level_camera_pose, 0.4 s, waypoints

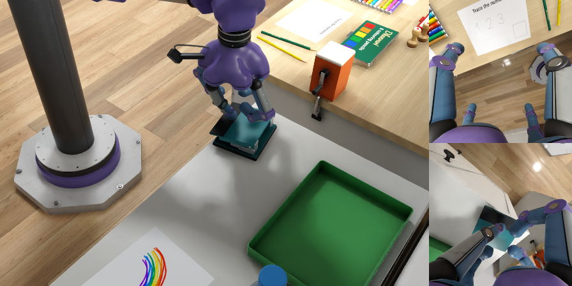R 40 668 722, 0 100 -1, 71 0 71, 12, tips 0 3 177, 34 0 132, 0 34 132, -34 0 132. L 231 628 1375, 0 100 0, -27 0 -96, 195, tips 0 110 179, 110 0 179, 0 -110 179, -110 0 179. Camera 720, 1 72 69, 100 -1 0
R510667430500600499571500571012t500500500i500500500m500500500r500500500 L558657594500600500473500404195t500500500i500500500m500500500r500500500

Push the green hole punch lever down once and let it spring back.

R510667431500600500571500571019t500492504
